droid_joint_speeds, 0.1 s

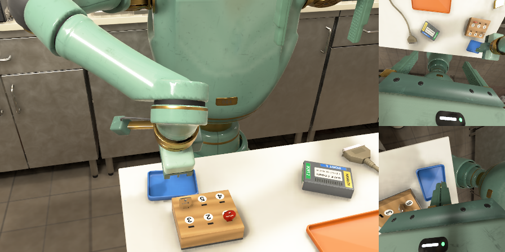R joints 111 29 -115 87 155 -109 170, 462 -176 52, -45 -5 -89, -89 -8 45, 1. L joints 136 18 -98 86 -97 118 -152, 472 55 299, 0 0 -100, 0 -100 0, 110. Torso joints 261. Camera 981 -208 489, -82 11 -56, 12 99 1

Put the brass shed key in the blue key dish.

[-0.02, -0.06, 0.00, -0.11, 0.02, -0.02, -0.03, 1.00, 0.00, 0.00, 0.00, 0.00, 0.00, 0.00, 0.00, 0.00, 0.000]
